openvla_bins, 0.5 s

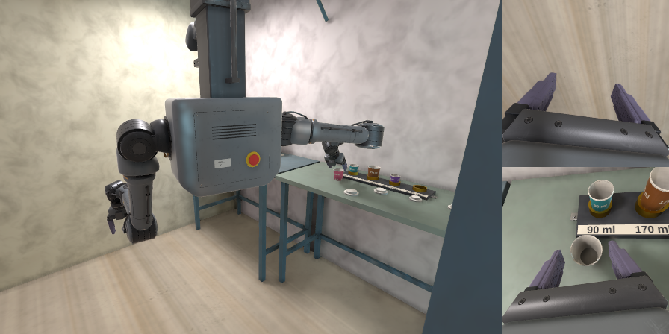R 503 -2 1471, 45 52 73, 78 17 -60, 76. L -602 296 1221, 3 93 36, 96 -12 25, 94. Base. Camera 1299, -1 -96 -28

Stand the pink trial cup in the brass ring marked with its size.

137 145 144 128 127 128 187 128 128 128 128 128 128 255 128 128 128
